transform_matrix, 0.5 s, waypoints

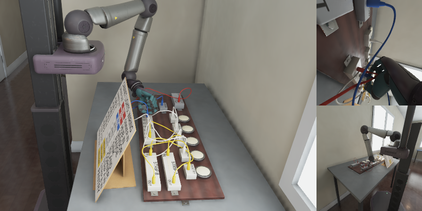R 359 -56 872, -13 -85 -50, 99 -16 1, 0, tips 18 35 106, 19 57 108, 7 45 63, -10 43 56, -22 41 51. Base. Camera 253 -1192 1510, 12 88 -46, 99 -10 6
matrix: 0.091 0.987 -0.129 0.359 0.496 -0.158 -0.854 -0.056 -0.864 0.014 -0.504 0.872; gripper: 0.000; thumb: 0.018 0.035 0.106; index: 0.019 0.057 0.108; middle: 0.007 0.045 0.063; ring: -0.010 0.043 0.056; little: -0.022 0.041 0.051
base: 0.000 0.000 0.000

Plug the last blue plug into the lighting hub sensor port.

matrix: 0.090 0.987 -0.130 0.357 0.481 -0.158 -0.862 -0.056 -0.872 0.015 -0.489 0.866; thumb: 0.019 0.042 0.103; index: 0.020 0.050 0.104; middle: 0.007 0.044 0.063; little: -0.021 0.041 0.052
